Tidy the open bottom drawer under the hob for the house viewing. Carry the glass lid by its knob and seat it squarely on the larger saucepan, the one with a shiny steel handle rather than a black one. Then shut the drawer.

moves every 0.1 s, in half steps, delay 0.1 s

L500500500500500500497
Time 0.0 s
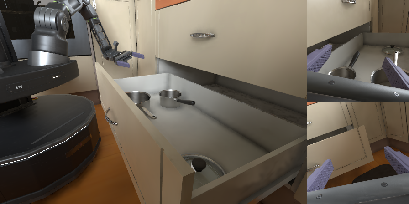C524 R399540275598507520519508402110e315460295 L480537483575506434435530430110e399455516

L507502484500500502500
L516508459502500506492
L524512434505500510500
L531514416507502514491
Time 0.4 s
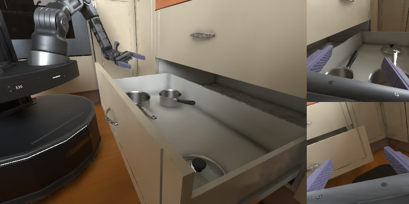C524 R399540275598507520519508402110e315460295 L483539474574510434434529431102e401454515

L534516406507502516500
L536518404507500516496
L534518406507500516500
L534518406507500516497
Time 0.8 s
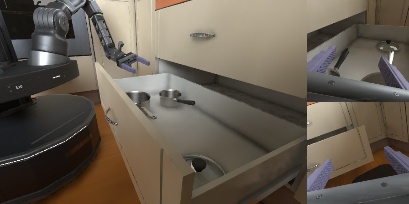C524 R399540276598507520519508402110e315460295 L491543453572522434430524433092e408452513

L534520406509500513500e534514498
L534520406509502513497e538522500
L534520406507502516500e550524493
L534520406507500516497e561522484
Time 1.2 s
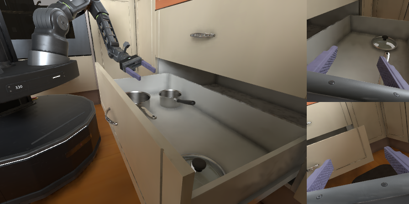C524 R399540275598507520519508402110e315460295 L499547432568533434427520435086e418457512

L534520406507500514500e574518471
L534520406507500514500
L534522406507500514500
L534524408507500514496
